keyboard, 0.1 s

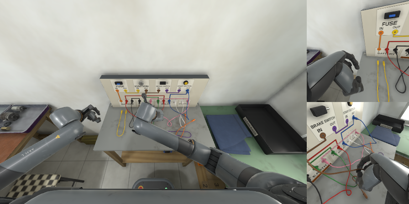R -7 548 366, -38 85 37, 92 33 20, 0, tips 18 50 105, 25 59 108, 6 45 63, -14 42 56. L -330 531 342, 36 92 13, 57 -11 -82, 10, tips 17 -28 108, 26 -65 109, 6 -44 75, -13 -40 67. Base. Head 0 49. Camera 699, 0 75 66, 100 0 0

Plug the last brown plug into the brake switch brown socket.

R> d7 r6 w17 e7 j1
